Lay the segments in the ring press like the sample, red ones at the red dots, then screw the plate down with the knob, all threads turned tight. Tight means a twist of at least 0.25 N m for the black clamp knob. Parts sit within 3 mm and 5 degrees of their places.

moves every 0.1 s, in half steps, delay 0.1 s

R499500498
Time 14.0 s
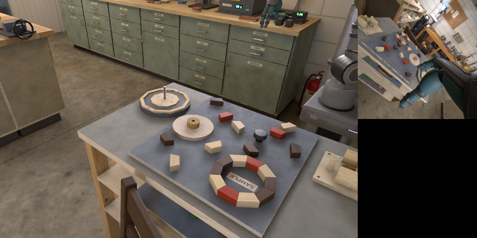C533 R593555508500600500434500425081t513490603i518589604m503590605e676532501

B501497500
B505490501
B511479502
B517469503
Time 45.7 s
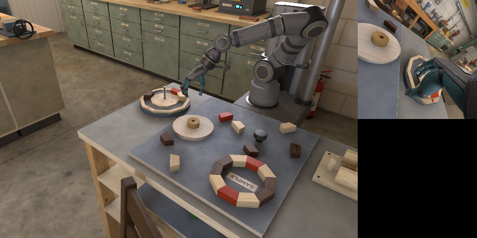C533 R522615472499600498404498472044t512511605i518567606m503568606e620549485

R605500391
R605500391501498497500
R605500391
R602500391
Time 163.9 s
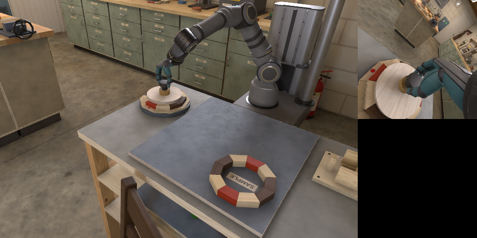C533 R490608483500600500434500575036t510515605i519563605m503563605e567551517

Rt500499500i500501500m500501500
Rt500499500i500501500m500501500
R500498500t501499500i500502500m500502500
R500494500t501498500i500502500m500502500
R500474500t502493500i500507500m500507500
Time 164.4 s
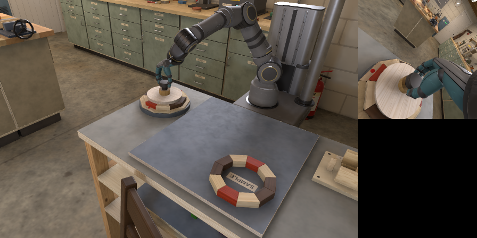C533 R490608483500600500435500576041t510512605i519565606m503566606e567551517

R500452500500498500500t502489500i499512500m500512500
R500422500500482500500
R503402501500466500500i499505500m500505500
R511388502500450500500t501499500
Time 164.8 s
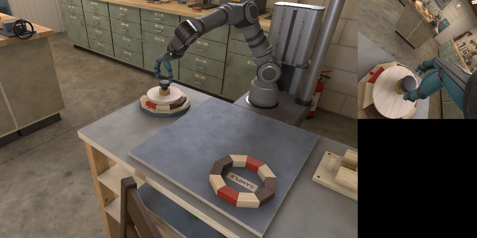C533 R490600483500600499432500573062t512502605i518576606m503577606e569550517

R521386505500444500500
R540404512500444500500e605458501
R557432516500448500500e641454461
R559464515502456499500
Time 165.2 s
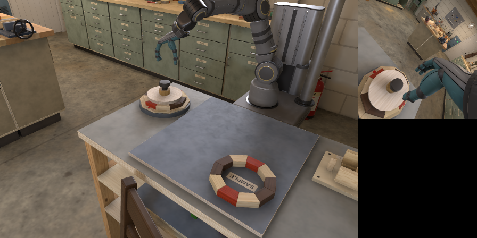C533 R495583484500600499413501550063t512502605i518577606m503577606e579545519

R550488512503468501500
R529498507501480502500
hold
hold
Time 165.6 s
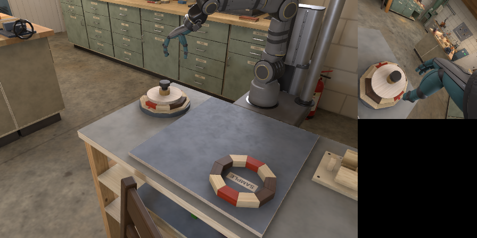C533 R502580486500600500406500534063t512502605i518577606m503577606e600541507

hold
hold
hold
hold
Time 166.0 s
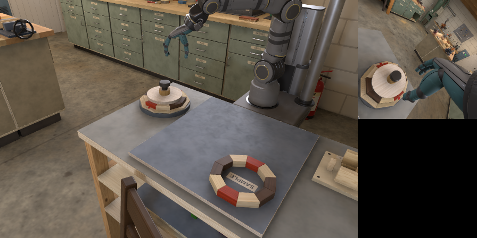C533 R503580486500600499406500533063t512502605i518577606m503577606e603541504

hold
hold
hold
hold
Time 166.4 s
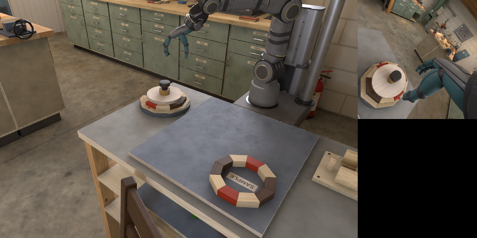C533 R503580486500600499406500533063t512502605i518577606m503577606e603541504

hold
hold
hold
hold
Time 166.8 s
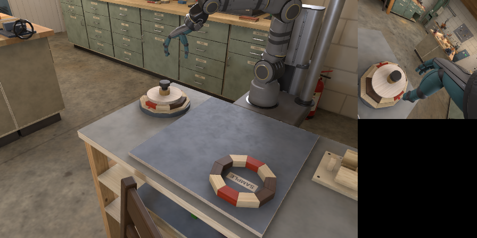C533 R503580486500600499406500533063t512502605i518577606m503577606e603541504

done
